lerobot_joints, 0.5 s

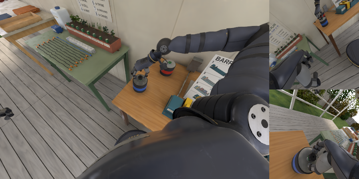R joints 112 70 -127 121 106 -39 -29, 431 -221 959, 0 -1 -100, 39 92 -1, 41, tips 16 19 124, 23 75 125, 6 75 126, -10 40 66, -21 39 59. L joints 76 98 -73 112 121 -67 -51, 390 401 1041, 0 0 -100, -50 86 0, 21, tips 17 -22 106, 17 -73 107, 6 -43 74, -10 -40 66, -22 -39 59. Torso joints 710. Base. Camera 112 -30 1406, 47 -22 -85, -43 -90 0
{"right_j1.pos": 112.2, "right_j2.pos": 70.1, "right_j3.pos": -126.7, "right_j4.pos": 120.7, "right_j5.pos": 105.8, "right_j6.pos": -38.8, "right_j7.pos": -28.8, "right_grip.pos": 43, "right_thumb_x.pos": 15.5, "right_thumb_y.pos": 19.0, "right_thumb_z.pos": 124.3, "right_index_x.pos": 23.3, "right_index_y.pos": 74.8, "right_index_z.pos": 125.0, "right_middle_x.pos": 6.3, "right_middle_y.pos": 74.8, "right_middle_z.pos": 125.6, "right_ring_x.pos": -10.2, "right_ring_y.pos": 40.0, "right_ring_z.pos": 65.9, "right_little_x.pos": -21.0, "right_little_y.pos": 38.8, "right_little_z.pos": 59.4, "left_j1.pos": 76.4, "left_j2.pos": 98.2, "left_j3.pos": -73.2, "left_j4.pos": 111.8, "left_j5.pos": 120.9, "left_j6.pos": -67.1, "left_j7.pos": -51.1, "left_grip.pos": 22, "left_thumb_x.pos": 16.9, "left_thumb_y.pos": -21.5, "left_thumb_z.pos": 106.1, "left_index_x.pos": 17.0, "left_index_y.pos": -72.7, "left_index_z.pos": 107.2, "left_middle_x.pos": 6.5, "left_middle_y.pos": -43.3, "left_middle_z.pos": 74.4, "left_ring_x.pos": -9.8, "left_ring_y.pos": -40.2, "left_ring_z.pos": 65.9, "left_little_x.pos": -21.5, "left_little_y.pos": -38.7, "left_little_z.pos": 59.1, "t1.pos": 709.9, "forward.pos": 0.0, "left.pos": 0.0, "turn_left.pos": 0.0}

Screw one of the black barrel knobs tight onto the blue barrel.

{"right_j1.pos": 95.5, "right_j2.pos": 57.4, "right_j3.pos": -107.0, "right_j4.pos": 101.2, "right_j5.pos": 128.5, "right_j6.pos": -73.4, "right_j7.pos": -88.7, "right_grip.pos": 43, "right_thumb_x.pos": 15.4, "right_thumb_y.pos": 19.0, "right_thumb_z.pos": 124.3, "right_index_x.pos": 23.3, "right_index_y.pos": 75.0, "right_index_z.pos": 125.0, "right_middle_x.pos": 6.3, "right_middle_y.pos": 74.9, "right_middle_z.pos": 125.6, "right_ring_x.pos": -10.2, "right_ring_y.pos": 39.9, "right_ring_z.pos": 65.8, "right_little_x.pos": -20.6, "right_little_y.pos": 38.9, "right_little_z.pos": 59.5, "left_j1.pos": 76.5, "left_j2.pos": 98.2, "left_j3.pos": -73.4, "left_j4.pos": 111.7, "left_j5.pos": 120.9, "left_j6.pos": -67.2, "left_j7.pos": -51.1, "left_grip.pos": 22, "left_thumb_x.pos": 16.3, "left_thumb_y.pos": -20.9, "left_thumb_z.pos": 106.4, "left_index_x.pos": 17.2, "left_index_y.pos": -73.4, "left_index_z.pos": 107.6, "left_middle_x.pos": 6.5, "left_middle_y.pos": -43.3, "left_middle_z.pos": 74.5, "left_ring_x.pos": -9.8, "left_ring_y.pos": -40.2, "left_ring_z.pos": 65.8, "left_little_x.pos": -21.3, "left_little_y.pos": -38.8, "left_little_z.pos": 59.1, "t1.pos": 709.3, "forward.pos": 0.1, "left.pos": 0.0, "turn_left.pos": 0.0}
